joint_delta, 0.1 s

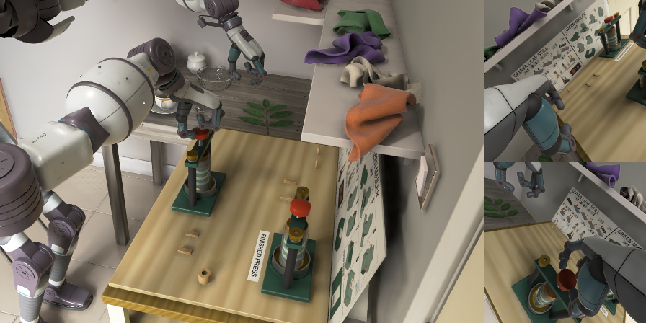R joints 104 38 -80 124 53 -78 60, 624 30 215, -1 1 -100, 89 45 0, 15, tips 3 34 134, 44 82 135, 8 56 87. L joints 121 77 -96 118 73 -54 28, 671 345 231, 1 -1 -100, -95 32 -1, 21, tips 25 -29 133, 25 -87 135, 9 -55 92. Torso joints 454. Base. Camera 936 -907 841, -16 80 -58, 97 24 6

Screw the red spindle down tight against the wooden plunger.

R500499500500500500500485t507508499i495492498m500500500 L500500500499500500499500t500500500i501499500m500500500 B500500500
